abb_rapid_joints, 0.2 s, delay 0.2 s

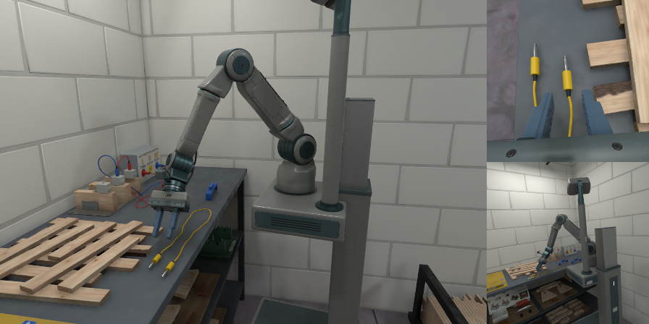R joints -47 36 -3 118 94 33 42, 355 455 59, -9 66 -75, 99 13 0, 32. Torso joints 538. Base. Camera -122 1143 467, 32 -92 -24, -95 -32 0
MoveAbsJ [-46.9,35.9,-2.9,118.1,93.7,33.5,41.7], vmax, fine, tool0;
g_MoveTo 32.2;
Set_torso [538.3];
Set_base [0.0,0.0,0.0];

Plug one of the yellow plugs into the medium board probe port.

MoveAbsJ [-48.5,41.3,-1.2,113.8,97.7,31.7,39.2], vmax, fine, tool0;
Set_base [-0.1,0.0,0.0];
